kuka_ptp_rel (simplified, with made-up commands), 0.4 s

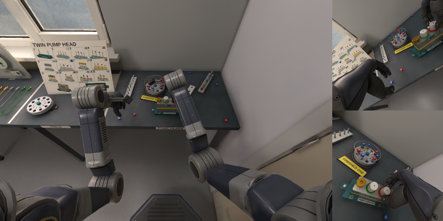R joints -25 42 2 76 -22 -85 30, 601 -42 111, 0 -1 -100, 98 -20 0, 23, tips 14 28 124, 24 66 126, 6 66 126, -10 40 62, -21 39 56. L joints -6 24 11 110 -1 -97 -6, 499 211 133, -1 0 -100, -100 1 1, 29, tips 15 -25 124, 24 -69 125, 6 -69 126, -10 -40 66, -22 -39 60. Torso joints 582. Base. Head 0 52. Camera 108 1 636, 61 0 -79, 0 -100 0

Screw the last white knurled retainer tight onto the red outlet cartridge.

R: PTP_REL {A1 11.60, A2 1.48, A3 0.76, A4 -2.45, A5 34.72, A6 1.01, A7 -52.50}
R: GRIP(24.4)
R: SET_thumb({thumb_x 1.3, thumb_y -0.9, thumb_z 0.0})
R: SET_ring({ring_x 0.0, ring_y 0.0, ring_z 2.0})
R: SET_little({little_x -0.3, little_y 0.0, little_z 1.9})
